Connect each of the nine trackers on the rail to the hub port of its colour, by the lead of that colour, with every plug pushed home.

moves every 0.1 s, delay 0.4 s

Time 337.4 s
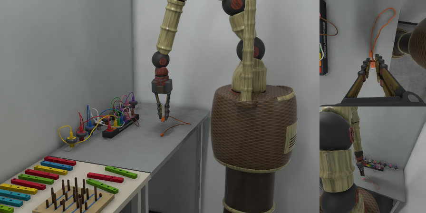C517 R507660747505599512599497483016e542493740

R471494501522475508500
R471495502521475509500
R472497503520475510500
R473498503518476512500
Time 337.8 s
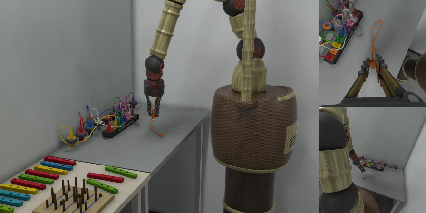C517 R494656747494590543598498518016e541498727

R473498504517476514500
R473498505516475515500e485534497
R474499506515475516500
R472500507514475517500
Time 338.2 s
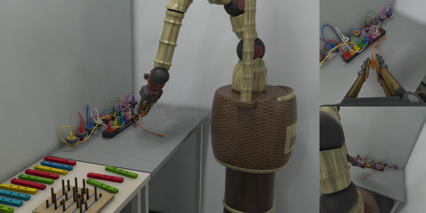C517 R481654748465571561586499551016e539506718

R466501508512476518500
R465507508510479517500
R471523508506485512500
R481534507504491507500
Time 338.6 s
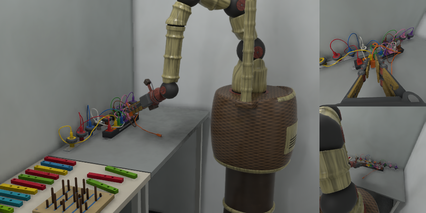C517 R468654749432547556564500577016e534518717

R492531504
R500521503
R503510502
R503504502
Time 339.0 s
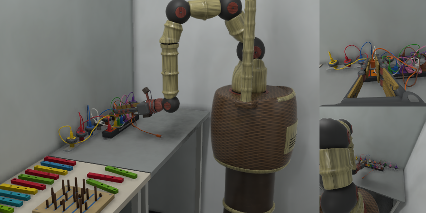C517 R453658751410523538539501592016e524538727

R502500502
R501499502500500500500
hold
hold
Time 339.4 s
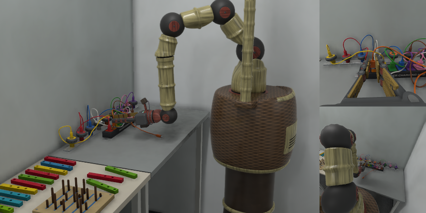C517 R450668752408520535536500593016e519550729

R501501502501502502500
R500504503502504503500
R497504504502503502500
R495500505
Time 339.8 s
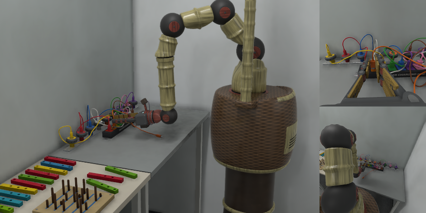C517 R451669753408520535536500593016e519550730

R497498507
R501498506
R502498502
R501498499
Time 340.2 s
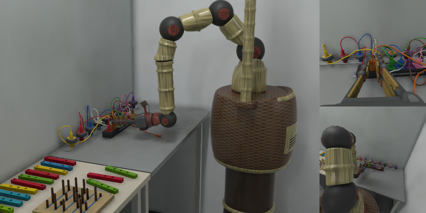C517 R450671753409517538539499592016e518554728

hold
hold
R501498500
hold
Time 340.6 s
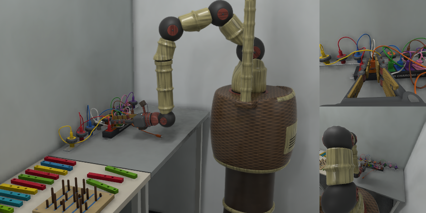C517 R449670755409517538539499592016e518554730

hold
R501497500
hold
R501499500
R501501500
R501502500
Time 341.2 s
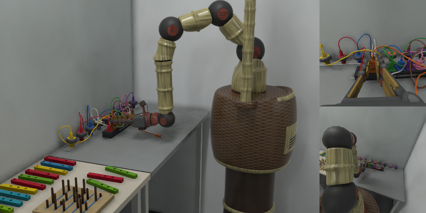C517 R448671755409517539539499592016e518554730

R502503500
R502505500
R502508501
R502509501500500499500
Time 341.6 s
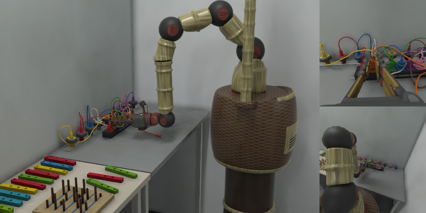C517 R448671755409517539539499592016e517555729

R502511501
R503513501
R503515501
hold
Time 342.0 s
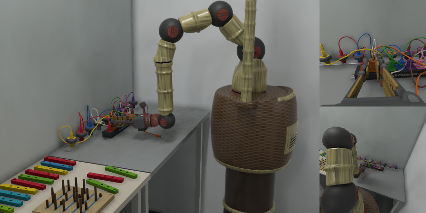C517 R448672755409515539539499592016e517556729

hold
hold
R502505501
R502500502498500496510
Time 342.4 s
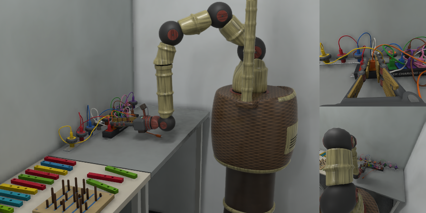C517 R448673755409513539539499592016e516560729

R502499502498500497506
hold
R502500501
hold
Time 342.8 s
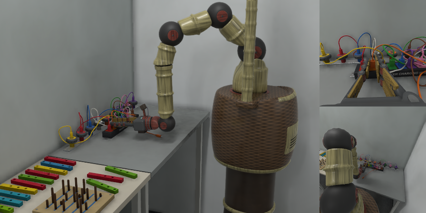C517 R448673754409514539539498592016e516559729

hold
R503497500
R510495497
R519492493500500499500
